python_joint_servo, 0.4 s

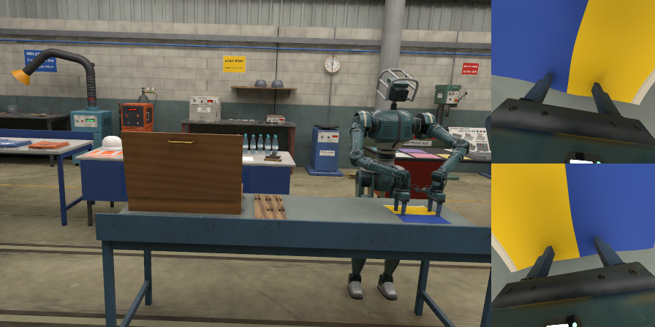R joints 51 17 -69 66 53 -82 -46, 506 -100 4, 0 0 -100, 100 3 0, 76. L joints 73 17 -109 67 83 -61 -33, 505 98 4, 1 0 -100, -100 -3 -1, 76. Torso joints 486. Base. Camera 2483 -1018 663, -98 2 -20, 1 100 3
right.servo_j([0.890, 0.291, -1.211, 1.159, 0.931, -1.426, -0.806])
right.gripper.move(0.076)
left.servo_j([1.273, 0.297, -1.910, 1.174, 1.447, -1.071, -0.584])
left.gripper.move(0.076)
torso.move(0.486)
base.move(0.000, 0.000, 0.000)

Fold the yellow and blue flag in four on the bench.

right.servo_j([0.889, 0.285, -1.214, 1.145, 0.933, -1.425, -0.811])
right.gripper.move(0.066)
left.servo_j([1.265, 0.297, -1.907, 1.164, 1.448, -1.060, -0.594])
left.gripper.move(0.065)
